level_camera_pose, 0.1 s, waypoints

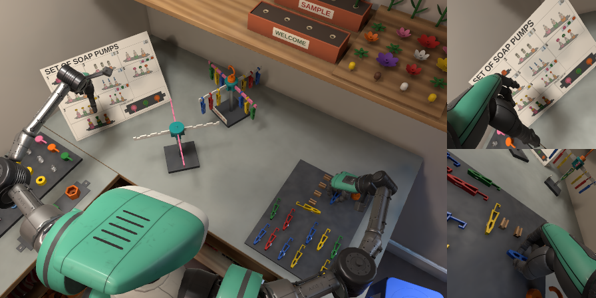R 384 1157 612, -1 100 0, -76 -1 65, 2, tips 15 34 124, 16 58 125, 7 45 63, -10 43 56, -22 42 51. L -464 949 895, 1 100 1, 34 0 -94, 71, tips 15 11 123, 16 -105 124, 6 -43 77, -10 -40 66, -21 -39 60. Base. Camera 1181, 0 82 58, 100 0 0
R596789403499600500424499565002t500500500i500500500m500500500r500500500l500500500 L384737474501600501534500406071t500500500i500500500m500500500r500500500l500500500 B500500500

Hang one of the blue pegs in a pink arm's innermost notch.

R596789403499600500424499565000t501510496i502490496l501499500 L384737474501600501534500406069t499497501i499503501m500500498
